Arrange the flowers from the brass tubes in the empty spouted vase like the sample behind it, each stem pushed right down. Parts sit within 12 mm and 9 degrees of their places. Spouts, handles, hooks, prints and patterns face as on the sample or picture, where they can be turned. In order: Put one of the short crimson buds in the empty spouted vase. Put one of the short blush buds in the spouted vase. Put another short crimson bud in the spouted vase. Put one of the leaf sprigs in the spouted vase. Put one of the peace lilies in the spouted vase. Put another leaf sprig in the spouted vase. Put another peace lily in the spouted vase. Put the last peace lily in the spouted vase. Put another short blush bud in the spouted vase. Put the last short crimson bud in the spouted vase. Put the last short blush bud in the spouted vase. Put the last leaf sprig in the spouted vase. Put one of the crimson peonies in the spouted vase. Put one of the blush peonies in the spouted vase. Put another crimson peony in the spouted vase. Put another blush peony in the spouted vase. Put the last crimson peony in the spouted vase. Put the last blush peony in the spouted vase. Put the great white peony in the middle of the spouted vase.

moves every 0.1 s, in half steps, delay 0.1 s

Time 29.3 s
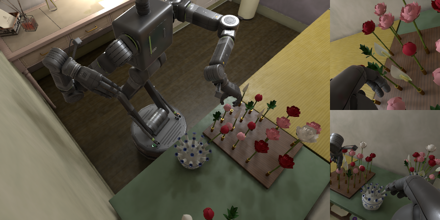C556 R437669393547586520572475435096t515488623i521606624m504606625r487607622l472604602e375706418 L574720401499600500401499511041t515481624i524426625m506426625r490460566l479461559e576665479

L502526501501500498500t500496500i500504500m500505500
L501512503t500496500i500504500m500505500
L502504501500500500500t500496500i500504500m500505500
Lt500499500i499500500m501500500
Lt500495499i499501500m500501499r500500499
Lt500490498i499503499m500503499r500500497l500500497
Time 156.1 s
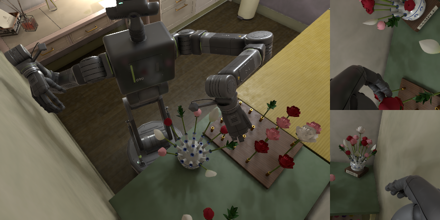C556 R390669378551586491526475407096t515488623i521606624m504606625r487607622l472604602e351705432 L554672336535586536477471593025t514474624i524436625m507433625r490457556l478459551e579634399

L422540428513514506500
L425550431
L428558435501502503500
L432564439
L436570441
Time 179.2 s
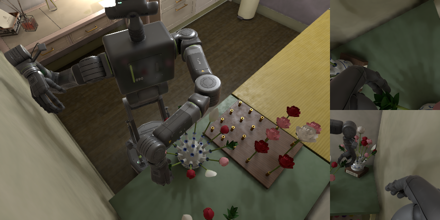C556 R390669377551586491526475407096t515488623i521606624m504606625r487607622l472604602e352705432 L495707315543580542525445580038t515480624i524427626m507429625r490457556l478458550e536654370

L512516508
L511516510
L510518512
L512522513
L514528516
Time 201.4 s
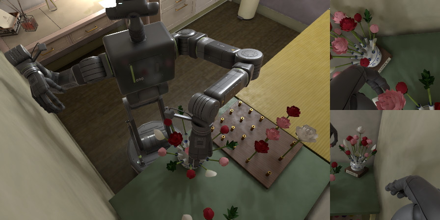C556 R390669378551586491526475407096t515488623i521606624m504606625r487607622l472604602e351705432 L520681323506596529510471595046t515483624i523422625m506422625r489457556l478458551e573641390

hold
L504500502497500501500
L506502505494500504500
L507504508
L507506508496498504500
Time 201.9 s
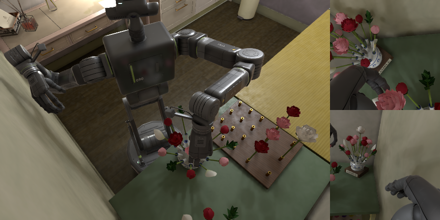C556 R390669377551586492526475407096t515488623i521606624m504606625r487607622l472604602e351705432 L520681324504596526511474596046t515483624i523422625m506422625r489457556l478458551e575642392

L505512507
L504518506
L504520506
L504520506
L505524507
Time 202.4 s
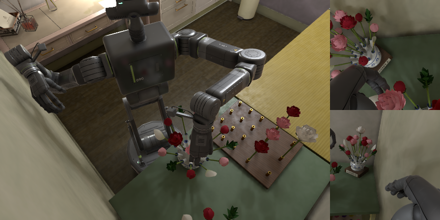C556 R390669377551586492526475407096t515488623i521606624m504606625r487607622l472604602e351705432 L521686326503597525510475596046t515483624i523422625m506422625r489457556l478458551e577645393

L504528509t500485497i501507499m500507499
L504534509
L506536510
L506536510
L504532509
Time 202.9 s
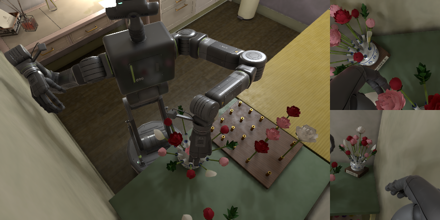C556 R390669378551586491526475407096t515488623i521606624m504606625r487607622l472604602e351705432 L521692328503597525510475596045t514483624i524422625m506422625r489457556l478458551e579647394

L503524508
L504514504
L504508502
L504508502
hold
Lt502487498
hold
L504504502t501493500i500503500m499504500
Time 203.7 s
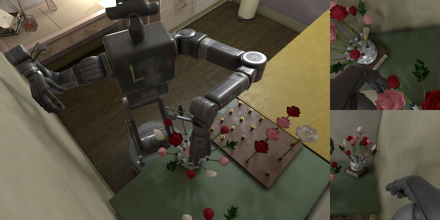C556 R390669378551586491526475407096t515488623i521606624m504606625r487607622l472604602e351705432 L521695329503597524510475596045t514482624i524423625m506422625r489457556l478458551e580650395

L502500501500500500500t499500500i500499500m500499500
L502490496t500501500
L501476494t500501500i500498500m500498500e493484496
L504462491t500502500i500498500m500498500e492474498
L510454489t500504500i500497500m500497500r500500501l500500501
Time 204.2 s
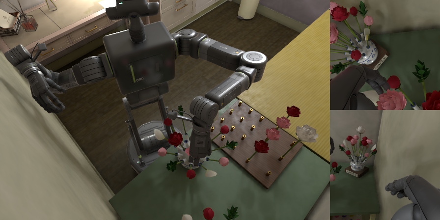C556 R390669377551586491526475407096t515488623i521606624m504606625r487607622l472604602e351705432 L521692328503597524510476596049t514484624i524421625m506420625r489457556l478458551e579647394

L530462495500498500500t501509500i500492500m500492500r500501504l500502504
L556474504498496499500t501513500i499488500m500488500l500501503
L585488513494490499500m500491500r500502506l500501504
L602496520490484497500m500496500r500500504
L610504522488478496500i500499500r500500504l501502504
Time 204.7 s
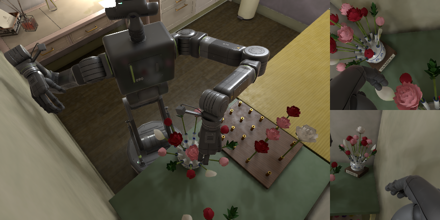C556 R390669377551586491526475407096t515488623i521606624m504606625r487607622l472604602e351705432 L531685328503597523507477597073t515497624i524409625m506408625r490459560l478459554e584645399

L609508523488476496500e547510571
L607514522488476496500r500500502l501501503e544512573
L609518523487476498500e540516576
L607526522487476498500r500501501
L606528522487476498500
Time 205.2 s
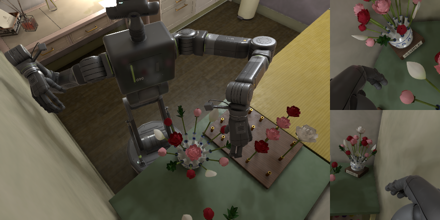C556 R390669378551586491526475407096t515488623i521606624m504606625r487607622l472604602e352705432 L558688333501599512486488598076t515499624i524408625m506408625r490459565l478461559e596649418

L604532521489474499500
L604536521488474501500
L600538519489478499500
L594540518491482500500
L581538516496488500500e507510544
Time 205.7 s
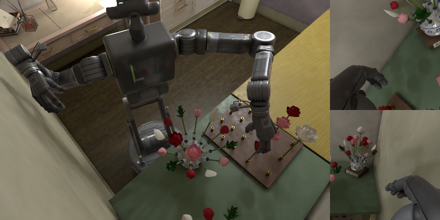C556 R390669378551586491526475407096t515488623i521606624m504606625r487607622l472604602e351705432 L585696339500600502465498594076t515499624i524408625m506408625r490460566l478461560e602656435

L563532512e504508527
L538520504500498500500e502504514
L516510499500498500500e501506503
hold
hold
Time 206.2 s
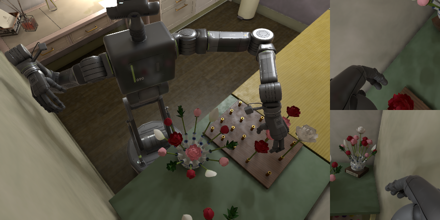C556 R390669378551586491526475407096t515488623i521606624m504606625r487607622l472604602e351705432 L598703341500600500460500592076t515499624i524408625m506408625r490460566l478461560e603659441

L501500498
L501504498t500496500i500503500m500503500
L501520498t500494500i500505500m500505500
L499538497t500494500i500505500m500505500
L499548497t500494500i500505500m500505500
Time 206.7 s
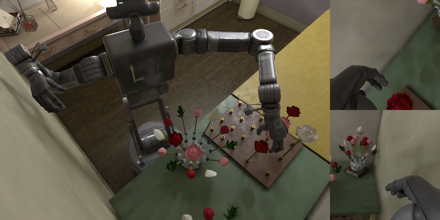C556 R390669378551586491526475407096t515488623i521606624m504606625r487607622l472604602e351705432 L598707341500600500460500592067t515494624i524412625m506412625r490460566l478461560e603660441

L500548496t500495500i500505500m500505500
L499538497t500495500i500505500m500505500
L501528498t500495500i500505500m500505500
Lt500499500i500501500m500501500
Lt501494500i500502500m500502500r500500499l500500499
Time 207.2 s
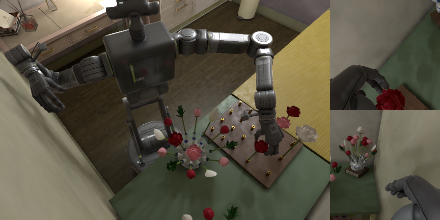C556 R390669378551586491526475407096t515488623i521606624m504606625r487607622l472604602e351705432 L598714341500600499460501592058t514490624i524417625m506417625r490460566l478461560e603663441

Lt501490500i500504500m500503499r500500497l501500497
L503512499
Lm500504500r500500497l501499497
Lt501492500i499504500m500504500r500500497l501499497
hold
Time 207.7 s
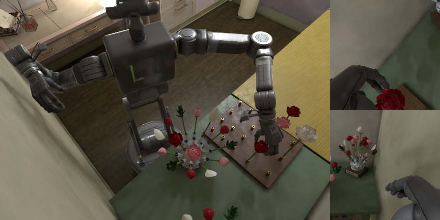C556 R390669378551586491526475407096t515488623i521606624m504606625r487607622l472604602e351705432 L598714341500600499460501592057t515489624i524417625m506417625r490460562l479461556e603663441

Lr500499497l500500498
hold
L503498499t501488499i500506500m500506499r500499497l500499498
L501476498t501487499i499507500m500507499
L499450497t501485498i499508499m500508499r500499498l500499498e502480501
L499432497i499508499e499474502
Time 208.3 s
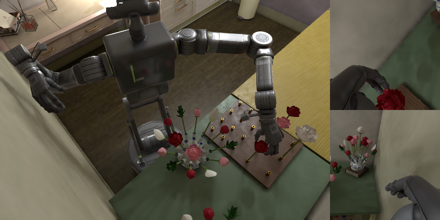C556 R390669378551586491526475407096t515488623i521606624m504606625r487607622l472604602e351705432 L598713341500600500460500591055t515488624i524418625m506418625r490459558l479459552e603663441

L496422496t501485498i500508499r500499499l500499499e498474495
L490408488501500503500r500499499e496472485
L479396479503500504500e492464462
L470392470505500507500e487458449
L462396463509500509500e482454442
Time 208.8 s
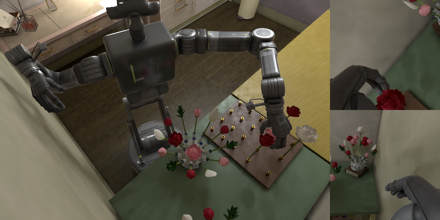C556 R390668378551586491526475407096t515488623i521606624m504606625r487607622l472604602e352705432 L595689338498600501460499591052t515486624i524419625m507419625r490457556l478458551e602653435

L457402461509500509500t500485499i499509500m500508499
L448404461509500509500
L441408462509500509500
L432418466509500509500
L420430471509500509500
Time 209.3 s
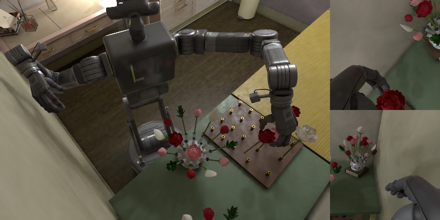C556 R390669378551586491526475407096t515488623i521606624m504606625r487607622l472604602e351705432 L582665329490599508460488591050t515485625i523421626m507421625r490457556l478458551e594641418

L411454480506500510500e463462453
L408486492507500508500e473476469
L412522505507500508500e487498480
L417552514508500511500e499516488
L434576521508500511500t501484497i500509499m499508499e510530498
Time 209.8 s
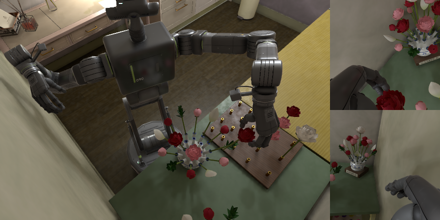C556 R390669377551586491526475407096t515488623i521606624m504606625r487607622l472604602e351705432 L561659327484598514461480590048t515484625i523421626m507421625r490457556l478458551e588636410

L449590521507500508500e514536503
L463586520
L477570515503502504500
L488544510
L498520504
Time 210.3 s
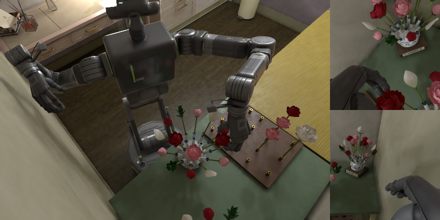C556 R390669378551586491526475407096t515488623i521606624m504606625r487607622l472604602e352705432 L547678332478596519463474589046t515483624i524422626m506422626r490457556l478458551e591644410

hold
hold
hold
L503500499498498499500
L502502501496498498500
L501506503494498499500
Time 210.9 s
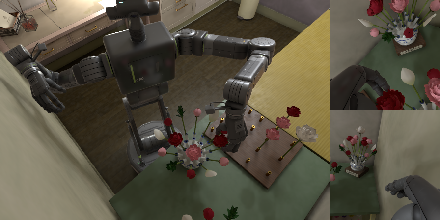C556 R390669378551586491526475407096t515488623i521606624m504606625r487607622l472604602e352705432 L547681333478596519463474589046t515483624i524422626m506422626r490457556l478458551e592645411

L499508502494500499500
L499512502
L499514502
L499518502
L498520504
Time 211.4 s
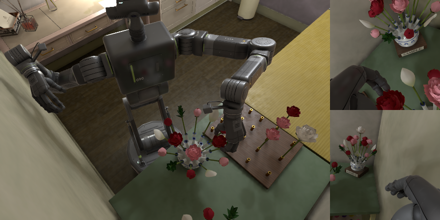C556 R390669378551586491526475407096t515488623i521606624m504606625r487607622l472604602e352705432 L546684334479597515462478590045t515483624i524422626m506422626r490457556l478458551e593647412

L496524504
L496528504
L495534506
L495536506
L495536506e502510501
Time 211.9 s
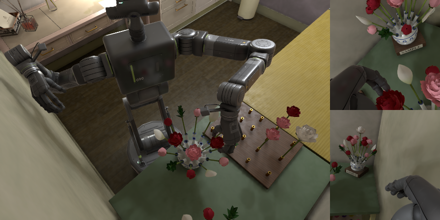C556 R390669378551586491526475407096t515488623i521606624m504606625r487607622l472604602e352705432 L545690335479597515462478590045t515482624i524423626m506422626r490457556l478458551e594650413

L495532506e503506504
L496522503
L499514502
hold
hold
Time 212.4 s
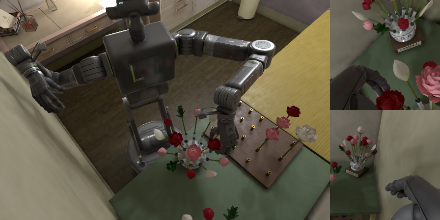C556 R390669378551586491526475407096t515488623i521606624m504606625r487607622l472604602e351705432 L544695336479597515462478590045t515482624i524423626m506422626r490457556l478458551e594651413

L501502498t501490499i499506499m500506499
L504496497500500500500t500497500i500502500m500502500
L506482496t500501500i500499500m500499500
L510466494t500501500i500498500m500498500
L518456496500498500500t500502500i500497500m500497500
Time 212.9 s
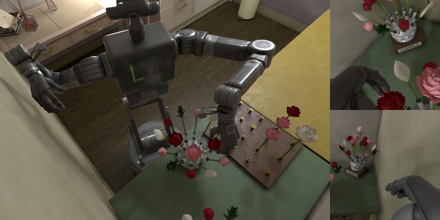C556 R390669378551586491526475407096t515488623i521606624m504606625r487607622l472604602e351705432 L544692335479597514462478590046t515483624i524422626m506421626r490457556l478458551e594650413

L529458501t500506500i500494500m500494500r500502502l500501501
L552468513501492498500t500511500i500490500m500490500r500502506l501502505
L572482525502486496500t500515500i500486500m500486500l500501504
L582492532502478492500t500512500l501502504
L581498534503472490500r500500502l501502503e516494544
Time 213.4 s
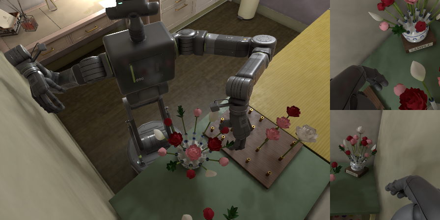C556 R390669378551586491526475407096t515488623i521606624m504606625r487607622l472604602e351705432 L558685339480597513453479586077t514498625i524406626m507406626r490460562l478460555e597648421

L574502530504468488500r500500502l501501503e511488537
L569504528504466488500r500500502e509492531
L567506527504464488500r500500502
L567506527504464488500r500500502l500500501
L567508527501466489500l500500501
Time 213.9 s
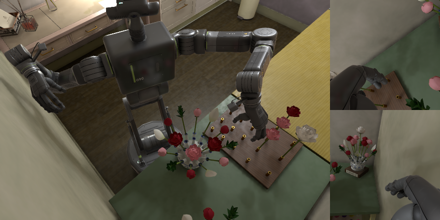C556 R390669378551586491526475407096t515488623i521606624m504606625r487607622l472604602e351705432 L574686346486598511430482569081t514501624i524405626m507405626r490460565l479461558e599647428

L567510527501466489500
L567512527500464491500
L567514527500464491500
L567516527500464491500
L567516527500464491500
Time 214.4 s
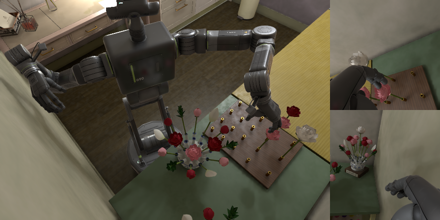C556 R390669378551586491526475407096t515488623i521606624m504606625r487607622l472604602e351705432 L593689354492599507409490541081t514501624i524405626m507405626r490460566l479461559e602650435

L564518528500464491500e504502520
L564518528499466493500
L563518525499466493500
L565522526499464493500
L565524526496464494500
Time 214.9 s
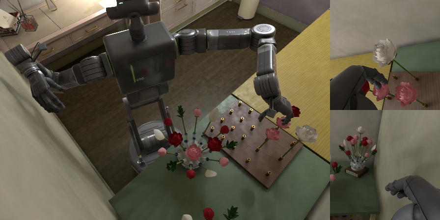C556 R390669378551586491526475407096t515488623i521606624m504606625r487607622l472604602e351705432 L610694362496600504401496511081t514501624i524405626m507405626r490460566l479461559e603652440

L569524528496466494500
L574528530496468494500
L576532531497474496500
L564532528499482497500
L550526521
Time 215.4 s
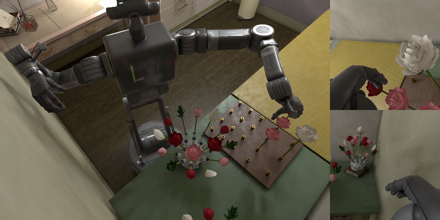C556 R390669378551586491526475407096t515488623i521606624m504606625r487607622l472604602e351705432 L627701369499600500401499486081t514501624i524405626m507405626r490460566l479461559e603655444

L527514509500498500500
hold
hold
hold
hold
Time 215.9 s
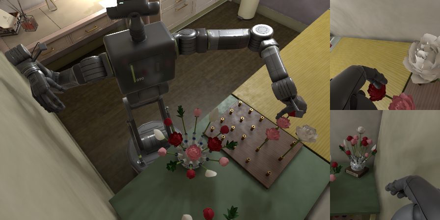C556 R390669378551586491526475407096t515488623i521606624m504606625r487607622l472604602e351705432 L631703371500600500401500484081t514501624i524405626m507405626r490460566l479461559e604657446

hold
L498500495
Le499492497
hold
hold
hold
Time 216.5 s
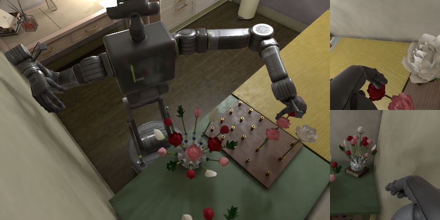C556 R390669378551586491526475407096t515488623i521606624m504606625r487607622l472604602e351705432 L631703371500600500401500484081t514501624i524405626m507405626r490460566l479461559e604656446

L502520496t501495500i500504500m500504500
L503542495
L503552495t500495500i500504500m500504500
L502548496t500495500i500504500m500505500
L501538498498500499500t500495500i500504500m500505500
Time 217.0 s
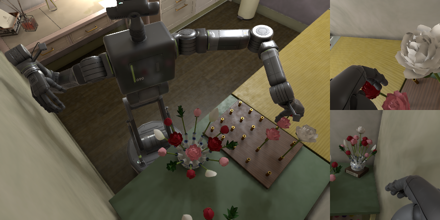C556 R390669378551586491526475407096t515488623i521606624m504606625r487607622l472604602e351705432 L631711370500600500401500485071t515496624i524410626m506409626r490460566l479461559e604658445

L500526500t500496500i500504500m500505500
L500514500t500496500i500504500m500505500
Lt500501500i500504500m500500499
Lt500496500i500501500m500501499
Lt500490500i500502500m500503500r500500498l500499498
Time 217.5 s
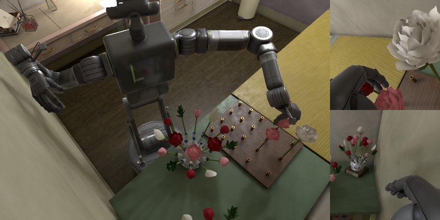C556 R390669378551586491526475407096t515488623i521606624m504606625r487607622l472604602e351705432 L631715370500600499401500484064t515493624i524414626m506414625r490460566l479461559e604660445

Lt500489500m500504500r500500497l501500497
Li499504500m500505500l501500497
Lr500500497l501499497
Lr500500497l500500498
Li500504500l500500498
